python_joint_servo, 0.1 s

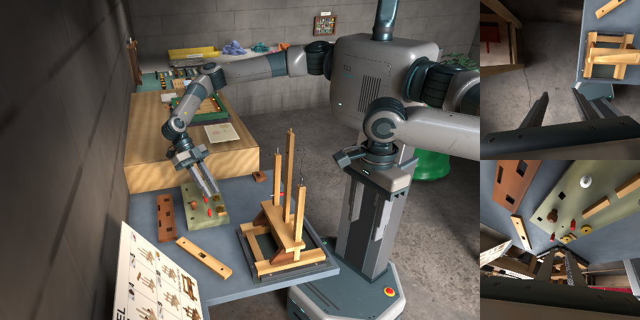R joints 77 46 -95 83 -53 60 -87, 630 -176 110, -12 67 -73, -96 -26 -8, 26. L joints 94 60 -86 117 -84 97 48, 515 332 260, -4 1 -100, -16 -99 -1, 60. Torso joints 794. Base. Camera 1054 623 759, -49 -71 -50, -81 58 -3
right.servo_j([1.345, 0.800, -1.658, 1.444, -0.932, 1.045, -1.513])
right.gripper.move(0.026)
left.servo_j([1.635, 1.046, -1.506, 2.046, -1.464, 1.692, 0.844])
left.gripper.move(0.060)
torso.move(0.794)
base.move(0.000, 0.000, 0.000)

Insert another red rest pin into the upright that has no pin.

right.servo_j([1.248, 0.746, -1.589, 1.224, -0.781, 1.120, -1.628])
